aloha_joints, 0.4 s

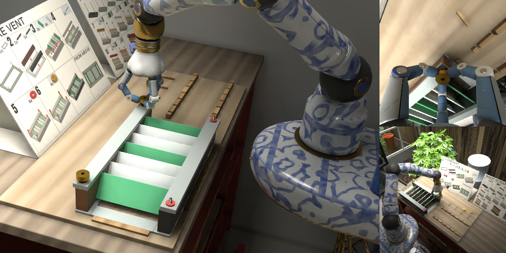R joints -45 47 -63 103 49 61 132, 521 13 86, 0 1 -100, -98 -21 0, 20, tips 0 -18 131, 15 9 131, -16 8 131. Torso joints 536. Camera 147 1092 707, 19 -84 -51, -96 -28 9
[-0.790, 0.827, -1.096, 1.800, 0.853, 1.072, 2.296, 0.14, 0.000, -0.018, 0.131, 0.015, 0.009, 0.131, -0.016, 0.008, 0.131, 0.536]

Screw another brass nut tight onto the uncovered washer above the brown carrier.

[-0.787, 0.816, -1.084, 1.803, 0.840, 1.062, 2.152, 0.15, 0.000, -0.020, 0.131, 0.016, 0.009, 0.131, -0.017, 0.009, 0.131, 0.535]
